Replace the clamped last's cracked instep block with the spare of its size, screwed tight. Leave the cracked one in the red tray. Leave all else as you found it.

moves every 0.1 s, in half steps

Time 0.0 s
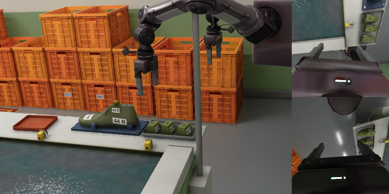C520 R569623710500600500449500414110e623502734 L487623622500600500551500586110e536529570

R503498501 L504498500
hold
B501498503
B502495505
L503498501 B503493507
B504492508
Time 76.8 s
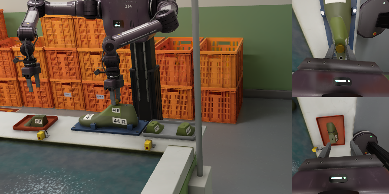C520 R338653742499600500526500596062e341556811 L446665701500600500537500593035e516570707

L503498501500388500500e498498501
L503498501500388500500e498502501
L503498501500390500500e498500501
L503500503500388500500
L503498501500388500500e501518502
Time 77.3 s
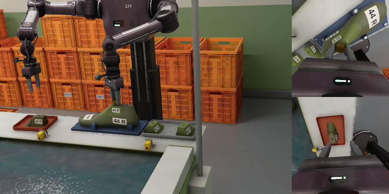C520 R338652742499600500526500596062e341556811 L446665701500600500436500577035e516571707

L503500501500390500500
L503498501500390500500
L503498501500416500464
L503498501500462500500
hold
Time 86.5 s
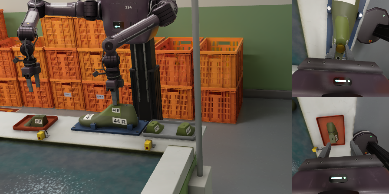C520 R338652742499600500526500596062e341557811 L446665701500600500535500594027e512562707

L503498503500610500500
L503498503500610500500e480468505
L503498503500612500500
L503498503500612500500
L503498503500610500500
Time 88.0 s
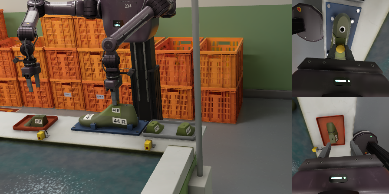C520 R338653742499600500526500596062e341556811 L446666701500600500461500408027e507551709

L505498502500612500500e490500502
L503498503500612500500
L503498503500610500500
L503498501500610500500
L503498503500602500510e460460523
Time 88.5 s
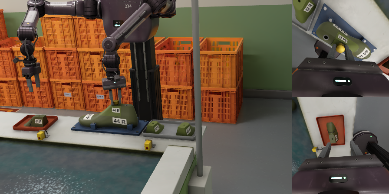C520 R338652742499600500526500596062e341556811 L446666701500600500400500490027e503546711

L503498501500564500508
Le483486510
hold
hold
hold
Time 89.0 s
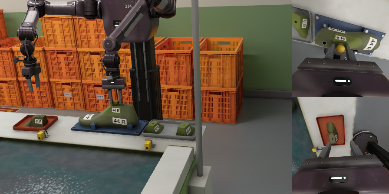C520 R338652742499600500526500596062e341556811 L446666701500600500402500518035e498541714

L503500501
hold
L503498501
hold
hold
hold
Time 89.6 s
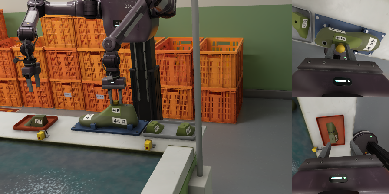C520 R338652742499600500526500596062e341556811 L446666701500600500402500518035e498541714

L503498501500454500500
L503498501498406501500
L503500501498390501500e531552477
L503500503500390500500
L505500502500390500500
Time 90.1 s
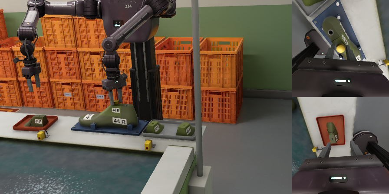C520 R338652742499600500526500596062e341556811 L447666701500600500424500435035e505549709

L503498501500390500500
L503498501500390500500
L503498501500390500500
L503500501500390500500
L503500501498390501500
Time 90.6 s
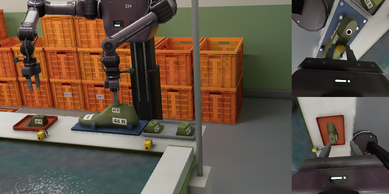C520 R338652742499600500526500596062e341556811 L447666701501600500520500402035e511559707

L503498503498388501500e506524499
L503498503500388500500
L501498502500390500500e502522499
L501498502500390500500
L503500501500390500500
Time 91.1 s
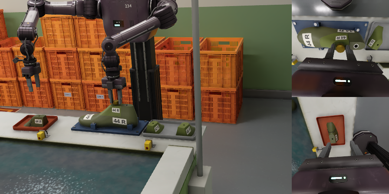C520 R338652742499600500526500596062e341556811 L446665701500600501596500470035e513565707

L503500501500390500500
L503498501500390500500
L503498503500388500500e503514501
L503498503500388500500e496496500
L501498502500390500500e491498500
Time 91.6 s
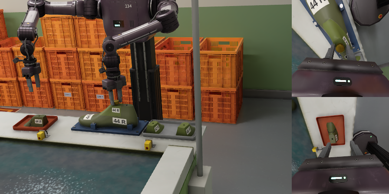C520 R338652742499600500526500596062e341556811 L447665701500600501572500570035e516570707

L501498502500390500500e491498500
L503500501500390500500e498502501
L503498501500390500500e498500501
L505500502500388500500e496502500
L503498501500388500500e491500500
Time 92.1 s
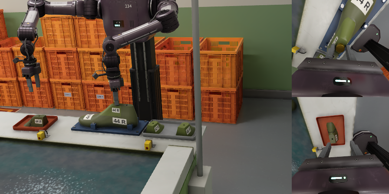C520 R338653742499600500526500596062e341556811 L447666701500600500474500596035e516570707

L503498501500390500500e498504501
L503498501500390500500
L503500503500388500500
L503498501500388500500e499522503
L503498501500398500464
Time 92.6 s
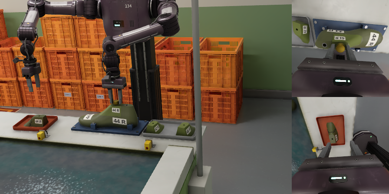C520 R338652742499600500526500596062e341556811 L447665701500600500403500524035e517574707

L503498501500438500500
hold
hold
L503500503500510500500
L503500501500550500500
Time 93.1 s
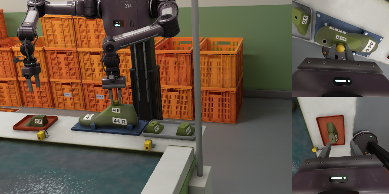C520 R338652742499600500526500596062e341556811 L446665701500600500401500515027e517576707

L503500503500592500500e490482498
L503500503500608500500
L503500503500610500500e490474498
L503500503500610500500
L503500503500610500500
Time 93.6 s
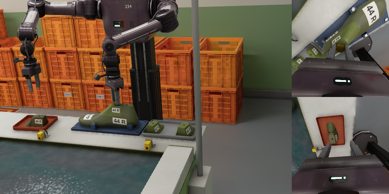C520 R338653742499600500526500596062e341556811 L446665701500600500462500592027e515570707

L503500503500612500500e485474500
L503500503500612500500
L503500503500610500500
L503500503500610500500e485472500
Re500506496 L503500503500610500500
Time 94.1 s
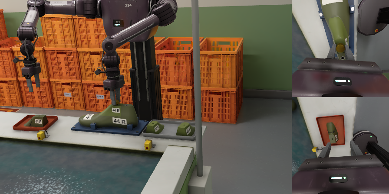C520 R338652742499600500526500596062e341555811 L446665701500600500562500578027e512562707

L503500503500610500500e480470505
L503500503500612500500
L503500503500612500500
L503500503500610500500e473472508
L503500503500610500500
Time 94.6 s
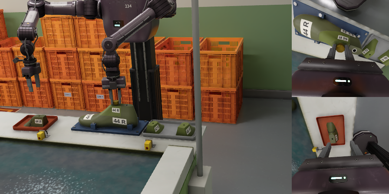C520 R338652742499600500526500596062e341556811 L446665701500600500599500483027e508553708

L503500503500610500500e485488505
L503500503500610500500e496506500
L503500503500612500500
L503500503500612500500e492500501
L503500503500610500500e497510499
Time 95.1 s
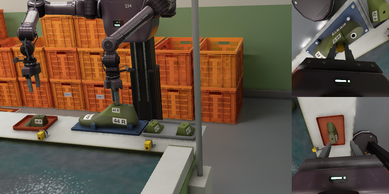C520 R338653742499600500526500596062e341556811 L446665701500600500533500406027e506551709

L503500503500610500500e496508500
L503500503500610500500e494504501
L503500503500610500500e494502501
L503500503500610500500e492500501
L503500503500612500500e492502501
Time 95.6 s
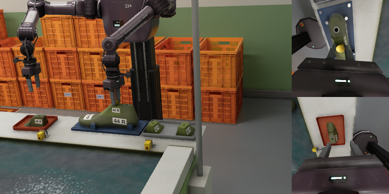C520 R338652742499600500526500596062e341556811 L446665701500600500434500425027e506550709

L503500503500612500500
L503500503500608500500
L503500503500602500500
L503500503500596500510e466468517
L503500503500568500508e462464522
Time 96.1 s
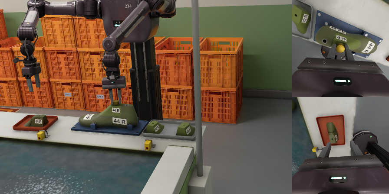C520 R338652742499600500526500596062e341556811 L446665701500600500401500512027e501544712

L503500503500530500500
hold
hold
hold
hold
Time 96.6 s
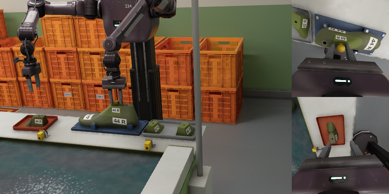C520 R338652742499600500526500596062e341556811 L447666701500600500402500519035e499541713

L500498500
hold
hold
L503498501500492500500
L503498501500456500500
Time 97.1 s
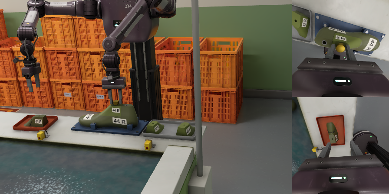C520 R338652742499600500526500596062e341556811 L446666701500600500401500512035e499541713

L503500501498418501500
L503500501500402500500e529542481
L504498500500398500500
L504500500500398500500
L503500501500398500500
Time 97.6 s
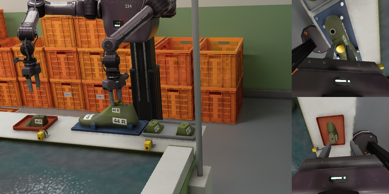C520 R338652742499600500526500596062e341556811 L446666701500600500433500426035e506550709

L503498503500398500500
L502498504498398501500
L503500501498398501500
L503500501500398500500
L503498501500398500500
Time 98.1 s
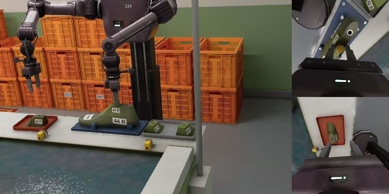C520 R338652742499600500526500596062e341556811 L447666701500600500525500403035e511559707

L503498501500406500464
L503500501500442500500
L503500503
L501498502500500500500
L501498502500510500500
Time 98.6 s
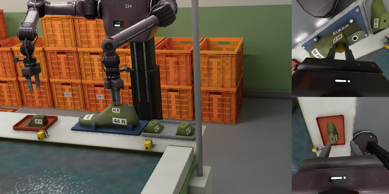C520 R338652742499600500526500596062e341556811 L447666701501600500556500417028e512563707

L503498501500540500500
L503498501498572501500
L503498501498586501500
L503498501500590500500e480474505
L503498501500588500500
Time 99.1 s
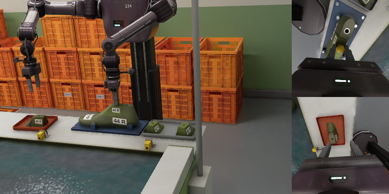C520 R338652742499600500526500596062e341556811 L447666701501600500488500401027e510558707

L503498501500588500500
L503498501500592500500
L503498503500588500500
L503498503500556500500
L502498504501524502500
